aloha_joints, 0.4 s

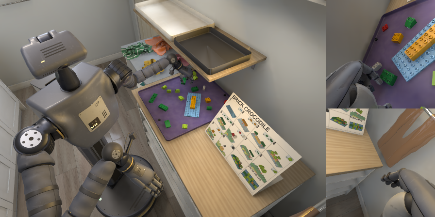R joints 64 36 -72 136 -141 101 -103, 419 -75 204, 0 0 -100, 99 15 0, 96, tips 15 -12 123, 21 106 124, 4 106 125, -13 107 122, -28 104 102. L joints -31 30 69 96 57 -73 -36, 205 694 76, -4 12 -99, -95 -31 0, 27, tips 15 -17 124, 15 -76 125, 6 -44 74, -10 -41 65, -21 -39 59. Torso joints 752. Base. Camera 676 -266 976, -40 54 -74, 85 53 -7
[-0.547, 0.532, 1.206, 1.679, 0.989, -1.269, -0.625, 0.28, 0.015, -0.017, 0.124, 0.015, -0.076, 0.125, 0.006, -0.044, 0.074, -0.010, -0.041, 0.065, -0.021, -0.039, 0.059, 1.121, 0.631, -1.252, 2.373, -2.455, 1.758, -1.799, 1.00, 0.015, -0.012, 0.123, 0.021, 0.106, 0.124, 0.004, 0.106, 0.125, -0.013, 0.107, 0.122, -0.028, 0.104, 0.102, 0.752, 0.000, 0.000, 0.000]

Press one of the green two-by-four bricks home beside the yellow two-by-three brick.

[-0.563, 0.695, 1.343, 1.250, 1.212, -1.341, -0.901, 0.29, 0.015, -0.017, 0.124, 0.015, -0.075, 0.125, 0.006, -0.044, 0.074, -0.010, -0.041, 0.066, -0.022, -0.039, 0.058, 1.121, 0.632, -1.252, 2.372, -2.455, 1.757, -1.800, 1.00, 0.015, -0.012, 0.123, 0.021, 0.106, 0.124, 0.004, 0.106, 0.125, -0.013, 0.107, 0.122, -0.028, 0.104, 0.102, 0.752, 0.000, 0.000, 0.000]
